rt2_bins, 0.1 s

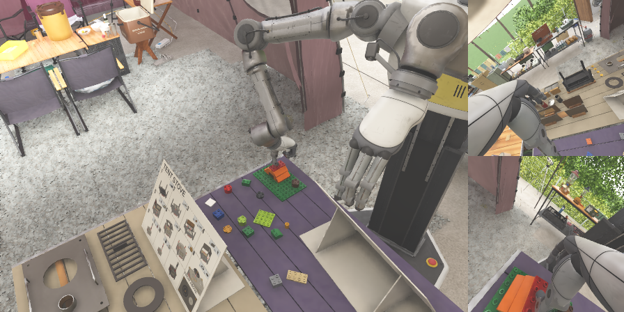R 226 -431 64, -2 1 -100, -97 25 2, 39, tips 13 13 127, 17 89 130, 7 47 80, -11 43 71. L 659 46 623, 0 0 -100, -100 0 0, 104, tips 9 10 133, 25 -112 135, 7 -113 135, -11 -113 131. Base. Camera 1090 191 1057, -51 -54 -67, -68 73 -7

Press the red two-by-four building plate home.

0 128 128 125 128 128 128 157 128 128 128 128 128 128 128 128 128 128 128 128 128 128 128 128 128 128 0 128 128 128 128 128 128 128 128 128 128 128 128 128 128 128
